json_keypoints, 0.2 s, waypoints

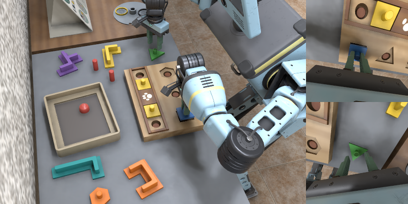R 372 -264 62, 1 1 -100, 43 -90 0, 44. L 386 108 64, 0 -1 -100, -8 -100 1, 17. Base. Camera 757 838 1022, -21 -63 -75, -95 32 0
{"right": {"points": [371.4, -265.2, 181.7, 358.3, -235.4, 61.9, 386.1, -293.2, 61.6]}, "left": {"points": [385.7, 108.8, 184.5, 384.5, 89.3, 64.7, 387.4, 125.9, 64.3]}, "base": [0.0, 0.0, 0.000]}

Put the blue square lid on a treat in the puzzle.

{"right": {"points": [371.4, -265.1, 181.8, 358.3, -235.3, 61.9, 386.2, -293.1, 61.7]}, "left": {"points": [386.4, 109.0, 178.4, 385.5, 92.5, 58.6, 387.9, 123.2, 58.3]}}
